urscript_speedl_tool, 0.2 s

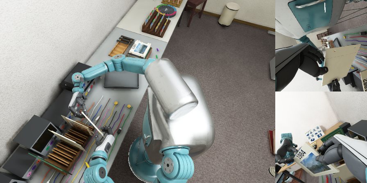R -249 819 383, 70 25 -67, -70 7 -71, 0, tips 15 39 124, 23 55 126, 6 54 125. L -145 794 277, -54 45 71, -77 8 -64, 20, tips 15 -29 124, 24 -64 125, 6 -64 125. Base. Camera 1110, 4 83 55, 100 -5 0

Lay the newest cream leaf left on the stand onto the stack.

speedl(in_tool([0.002, -0.011, -0.007, -0.04, 0.04, 0.09]), a=5) # right
rq_move(255) # right
set_thumb([0.000, 0.000, 0.000]) # right
set_index([0.000, 0.000, 0.000]) # right
set_middle([0.000, 0.000, 0.000]) # right
speedl(in_tool([-0.001, -0.002, -0.085, 0.00, 0.00, 0.00]), a=5) # left
rq_move(201) # left
set_thumb([0.000, 0.000, 0.000]) # left
set_index([0.000, 0.000, 0.000]) # left
set_middle([0.000, 0.000, 0.000]) # left
set_base([0.000, 0.000, 0.00])
